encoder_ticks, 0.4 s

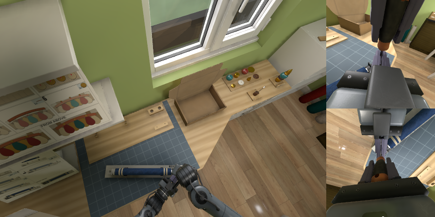R joints -20 25 -52 119 24 -87 63, 172 -92 162, 0 0 -100, 51 86 0, 34. L joints -24 8 -55 67 18 33 -3, 171 -90 98, 73 -66 -21, -67 -74 0, 6. Torso joints 721. Base. Head 0 69. Camera 216 0 988, 36 0 -93, 0 -100 0
1826,2337,1451,3402,2324,1056,2763,34,1777,2139,1417,2808,2251,2429,2015,6,721,0,0,2048,2049,2830

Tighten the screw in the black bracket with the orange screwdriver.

1858,2331,1385,3388,2539,1054,3090,29,1777,2138,1417,2808,2252,2429,2015,7,721,0,0,2048,2047,2830
